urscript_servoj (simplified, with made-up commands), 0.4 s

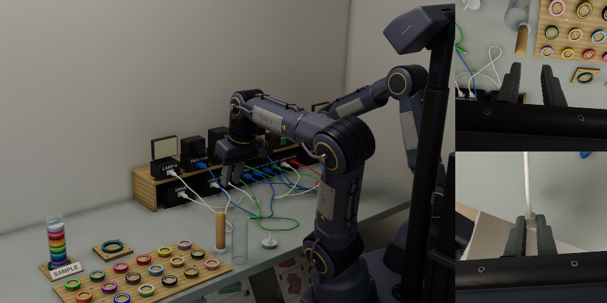R joints -34 29 -38 97 -16 77 147, 402 -264 893, -29 -22 -93, 62 -79 -1, 12. L joints -1 -18 4 108 -20 74 4, 337 290 1047, 31 -1 -95, 1 100 0, 25. Torso joints 398. Base. Camera -702 1105 1593, 74 -58 -34, -61 -79 0
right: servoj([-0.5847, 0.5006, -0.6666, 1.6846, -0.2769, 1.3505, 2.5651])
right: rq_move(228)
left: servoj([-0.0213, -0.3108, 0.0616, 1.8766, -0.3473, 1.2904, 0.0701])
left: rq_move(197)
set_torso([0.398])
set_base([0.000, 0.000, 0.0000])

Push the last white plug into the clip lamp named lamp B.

right: servoj([-0.4584, 0.3040, -0.6163, 1.6845, -0.3981, 1.2409, 1.9603])
right: rq_move(255)
left: servoj([-0.0212, -0.3097, 0.0619, 1.8759, -0.3478, 1.2897, 0.0707])
